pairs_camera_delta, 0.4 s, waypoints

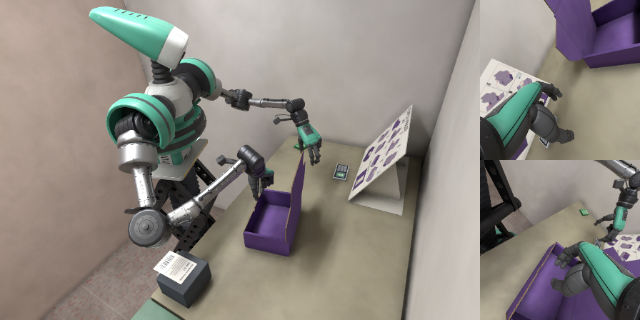R 63 118 974, 8 89 45, 30 -45 84, 26, tips 15 26 124, 23 67 125, 6 68 125, -10 40 66, -22 39 60. L 289 -15 1177, 17 78 60, -38 -51 77, 76, tips 15 -2 124, 23 -92 126, 6 -93 125, -10 -40 66, -21 -39 60. Base. Camera 792, -10 -83 -55

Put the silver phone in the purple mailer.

R: position x=+1 y=-1 z=+0 rotation rx=+0.4 ry=-0.2 rz=+0.1 grip=-1 thumb thumb_x=+0 thumb_y=+1 thumb_z=+0 index index_x=+0 index_y=+1 index_z=+0 middle middle_x=+0 middle_y=+1 middle_z=+0 ring ring_x=+0 ring_y=+0 ring_z=+0 little little_x=+0 little_y=+0 little_z=+0 | L: position x=+102 y=-3 z=+22 rotation rx=+0.0 ry=-20.1 rz=-19.3 grip=+1 thumb thumb_x=+0 thumb_y=+0 thumb_z=+0 index index_x=+0 index_y=+0 index_z=+0 middle middle_x=+0 middle_y=+0 middle_z=+0 ring ring_x=+0 ring_y=+0 ring_z=+0 little little_x=+0 little_y=+0 little_z=+0 | base forward=+0 left=+0 turn_left=+0.0
